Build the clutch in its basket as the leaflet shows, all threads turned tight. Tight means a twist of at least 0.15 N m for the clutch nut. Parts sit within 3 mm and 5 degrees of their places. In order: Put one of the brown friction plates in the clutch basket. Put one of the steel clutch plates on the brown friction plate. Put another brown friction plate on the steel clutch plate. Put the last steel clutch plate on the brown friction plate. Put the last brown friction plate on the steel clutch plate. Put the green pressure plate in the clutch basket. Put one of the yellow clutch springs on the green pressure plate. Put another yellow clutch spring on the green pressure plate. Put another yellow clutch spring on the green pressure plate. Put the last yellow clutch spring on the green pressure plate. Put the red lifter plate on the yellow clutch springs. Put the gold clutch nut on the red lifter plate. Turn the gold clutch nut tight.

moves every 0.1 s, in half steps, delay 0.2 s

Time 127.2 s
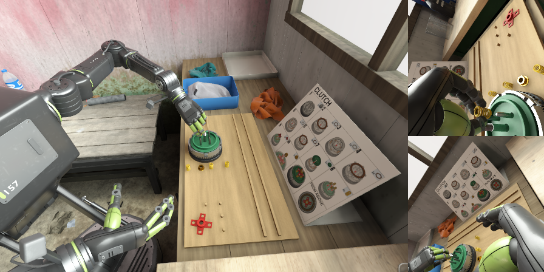C543 R462598309512511599596523485096t515488623i521606624m504606625r487607622l472604602e384642239 L489634397541591506461512591008t515465624i524441625m506443625r490458558l479458552e403580462

hold
hold
L496502498
L496506495
L496510495
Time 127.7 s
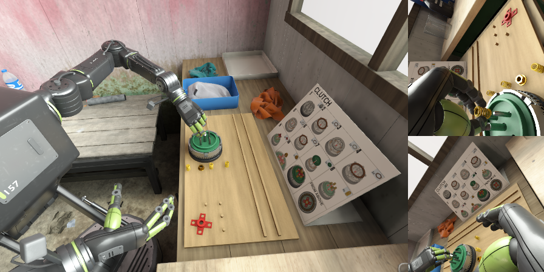C543 R462598308512511599596523485096t515488623i521606624m504606625r487607622l472604602e384642239 L489635397541591506461512591008t515465624i524441625m506443625r490458558l479458552e403580462

L497514497
L499518498
L499522498
L497526500
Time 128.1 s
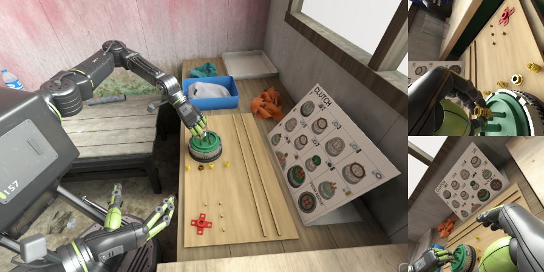C543 R462598308512511599596523485096t515488623i521606624m504606625r487607622l472604602e384642239 L489639397541591506461512591008t515465624i524441625m506443625r490458558l479458552e404581462

L497524500t502494499m500502499
L497514500
hold
hold
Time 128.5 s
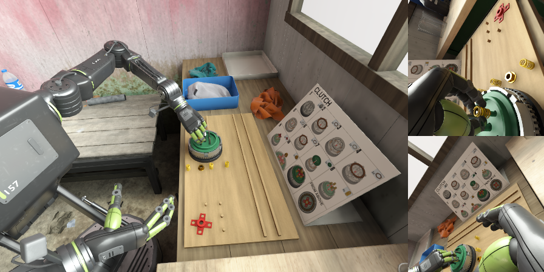C543 R462598308512511599596523485096t515488623i521606624m504606625r487607622l472604602e384642239 L489644397541591506461512591008t514465624i524441625m506443625r490458558l479458552e405581462

hold
Lt502497499i499503499m500501499
Lt500500499i500501500m500501500
Lt500502500i500498500m500498500
Lt500504500i500496500m500496500
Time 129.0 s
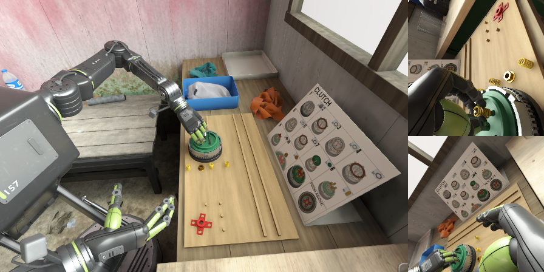C543 R462598308512511599596523485096t515488623i521606624m504606625r487607622l472604602e384642239 L489644397541591506461512591008t514465624i524441625m506443625r490458558l479458552e405581462

Li500496500m500496500
hold
L499496498m500497500r500500502l500501501
Lt501501500l500502504
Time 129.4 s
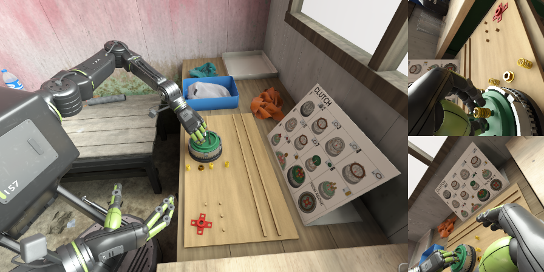C543 R462598309512511599596523485096t515488623i521606624m504606625r487607622l472604602e384642239 L488644397541591506461512591016t514469624i524437625m506439625r490458558l479458552e405581462

L499490498r500503504l500501503
L499478498r500502504l500501503
L499468498i499500500r500501503l500500503
L499460498r500500502
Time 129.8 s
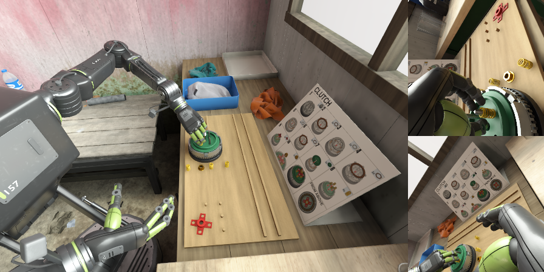C543 R462598309512511599596523485096t515488623i521606624m504606625r487607622l472604602e384642239 L489643397541591506461512591018t515470624i524437625m506437625r490459561l478460555e404581462

L497466497r500500502e493504503
L497482497r500500502l500500502e494504502
Lr500500502e498504501
Lr500500502l501500501
